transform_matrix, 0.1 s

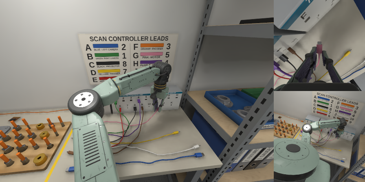R 737 -191 81, 3 -3 -100, -67 -74 0, 16. Base. Camera 246 -10 490, 86 -10 -49, -11 -99 0
matrix: 0.738 -0.675 0.026 0.737 -0.674 -0.738 -0.027 -0.191 0.037 0.003 -0.999 0.081; gripper: 0.016
base: 0.000 0.000 0.000

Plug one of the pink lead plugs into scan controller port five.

matrix: 0.898 -0.439 0.027 0.741 -0.439 -0.899 -0.010 -0.174 0.028 -0.003 -1.000 0.097; gripper: 0.000
